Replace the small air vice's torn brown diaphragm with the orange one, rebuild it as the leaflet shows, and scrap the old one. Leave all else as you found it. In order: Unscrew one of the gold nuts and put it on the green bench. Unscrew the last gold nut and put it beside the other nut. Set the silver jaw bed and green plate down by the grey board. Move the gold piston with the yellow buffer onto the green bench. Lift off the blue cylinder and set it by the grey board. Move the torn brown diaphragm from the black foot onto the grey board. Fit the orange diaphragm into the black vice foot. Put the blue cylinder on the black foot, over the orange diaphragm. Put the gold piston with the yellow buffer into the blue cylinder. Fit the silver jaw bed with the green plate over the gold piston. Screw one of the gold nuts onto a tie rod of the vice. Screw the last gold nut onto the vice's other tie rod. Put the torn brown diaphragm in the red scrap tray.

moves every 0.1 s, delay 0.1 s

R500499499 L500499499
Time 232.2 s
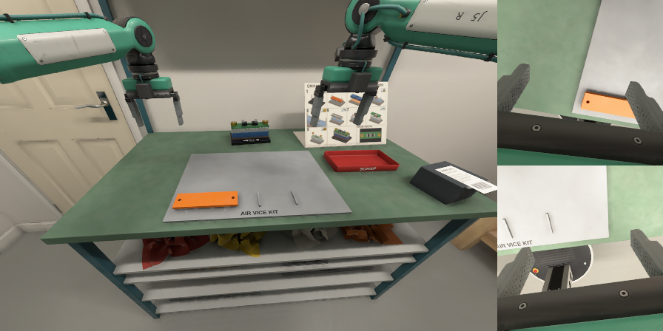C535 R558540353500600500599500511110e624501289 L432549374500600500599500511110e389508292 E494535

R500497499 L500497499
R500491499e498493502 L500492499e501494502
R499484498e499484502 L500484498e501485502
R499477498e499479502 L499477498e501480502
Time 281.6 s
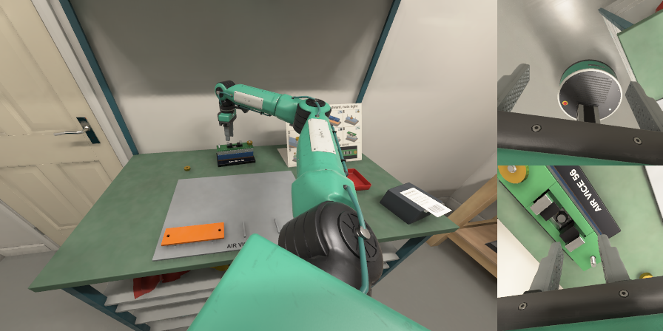C536 R483592436499600500468500405040e557548377 L342548263500600500552500585110e380508179 E442536

R547499517501523499500
R535504512501520500500
R522509507500516500500
R510506502500509499500
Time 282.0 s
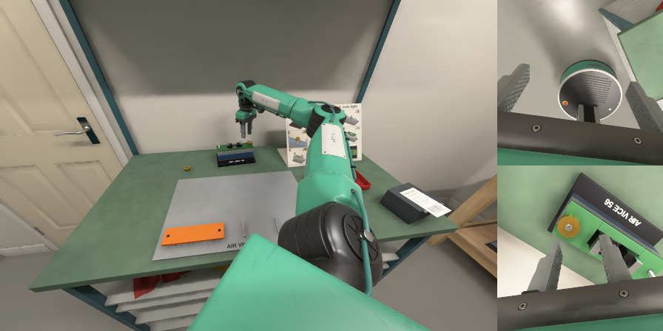C536 R500594443499600500439500421043e564551375 L342548263500600500552500585110e380508179 E442536

R503501500
hold
hold
R501506498
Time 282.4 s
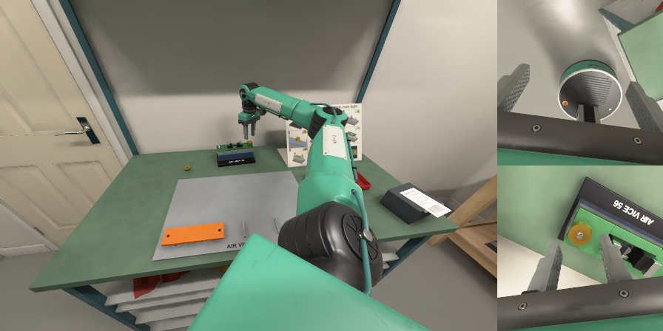C536 R502595444500600500435500424043e565551375 L342549263500600500552500585110e380508179 E442536

R501514497
R501517497
R501515498
R501512499
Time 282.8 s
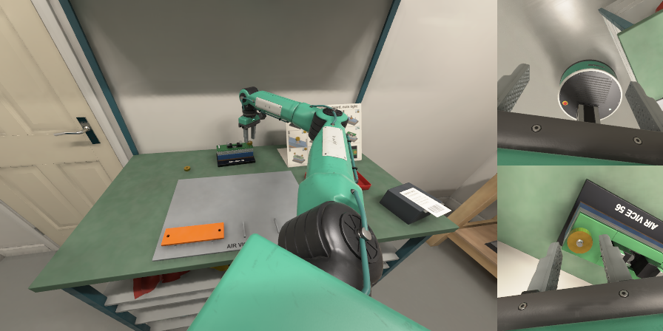C536 R502600443501600500435500424043e565553375 L342549263500600500552500585110e380508179 E442536

R500510498
R500505498
hold
hold
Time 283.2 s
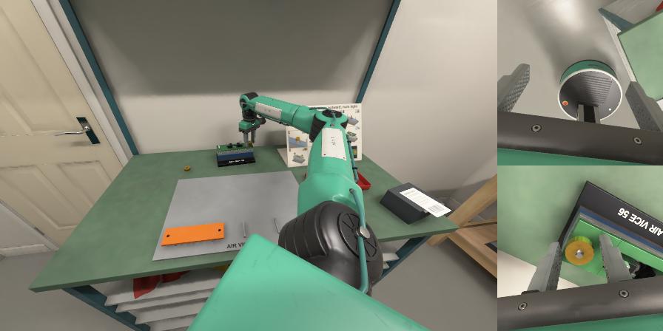C536 R502605443500600500435500424043e566554375 L342549263500600500552500585110e380508179 E442536

R501498499500500501460
R501498499500500501460
R500498498500500500461
hold
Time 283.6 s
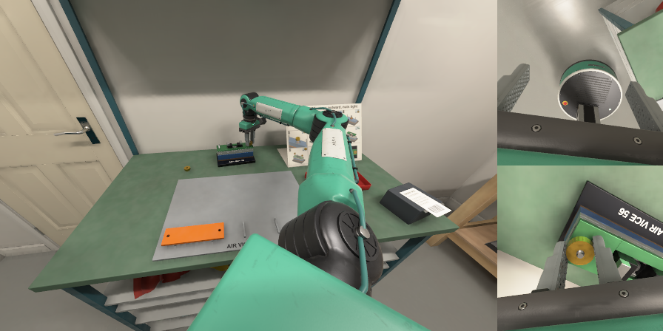C536 R502605443500600500435500424029e566554375 L342549263500600500552500585110e380508179 E442536

R500498498500496500500
R500498498500477500500
R500498499500457500500
R500498499500448500500
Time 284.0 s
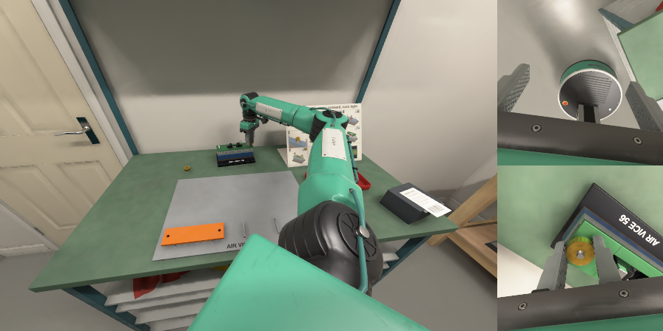C536 R503605443500600500462500407029e566554375 L342548263500600500552500585110e380508179 E442536

R500498498500445500500e497498501
R499498498500445500500
R499498498499446500500
R499498497499446500500
